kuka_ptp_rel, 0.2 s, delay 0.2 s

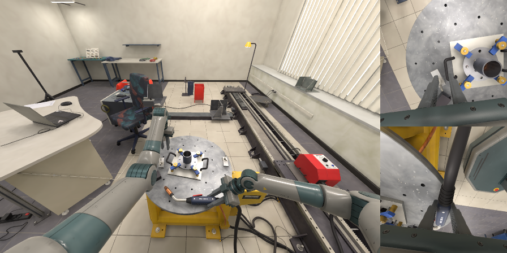R joints 47 50 -82 113 -106 46 -33, 464 -108 25, 1 59 -80, -100 2 0, 34. L joints 53 -6 -1 60 -4 -113 -7, 757 165 136, 0 1 -100, -20 -98 0, 28. Torso joints 708. Base. Head 0 35. Camera 145 -2 750, 81 0 -58, 0 -100 0

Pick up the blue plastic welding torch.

R: PTP_REL {A1 0.83, A2 2.53, A3 2.00, A4 -1.14, A5 11.07, A6 2.62, A7 -1.93}
R: GRIP(23.6)
L: PTP_REL {A1 0.03, A2 0.01, A3 0.01, A4 -0.09, A5 0.01, A6 0.05, A7 0.00}
